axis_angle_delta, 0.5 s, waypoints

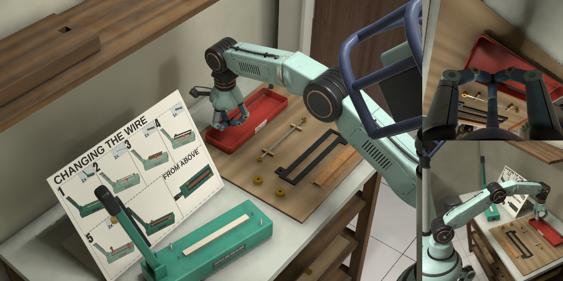R 645 -53 67, 1 -5 -100, 4 -100 5, 9, tips 0 -12 131, 11 6 132, -11 6 132. Base. Camera -242 953 1214, 51 -54 -67, -75 -66 -4

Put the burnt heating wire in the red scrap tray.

position: -0.2 0.0 -4.1; rotation: 1.00 -0.03 0.01 6.4; gripper: 0.0; thumb: 0.0 0.9 -0.5; index: -1.7 -0.7 -1.3; middle: 1.7 -0.8 -1.4
base: 0.0 0.0 0.0
